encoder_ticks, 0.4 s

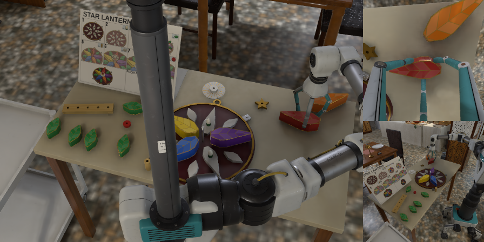R joints 91 75 -91 75 -90 85 -33, 532 -534 41, 0 0 -100, -84 -55 0, 64, tips 0 -38 199, 33 19 199, -35 20 199. Torso joints 291. Base. Camera -444 -27 1304, 63 -3 -78, -9 -99 -4
3082,2900,1010,2904,1024,3013,1674,64,0,-38,199,33,19,199,-35,20,199,291,0,0,2048

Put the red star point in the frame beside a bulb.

3106,2893,1025,2943,1020,3052,1790,49,0,-36,199,28,17,199,-29,17,198,291,0,0,2048
